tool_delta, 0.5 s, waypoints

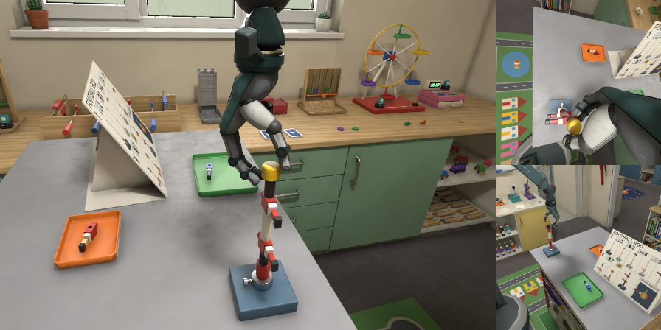R 39 228 420, 52 80 -32, -67 61 42, 38, tips 16 21 124, 24 73 126, 6 73 125. Base. Camera 1282, 2 47 88, 100 -4 0

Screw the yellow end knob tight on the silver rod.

R503498501499420394501t500500500i500500500m500500500 B500500500
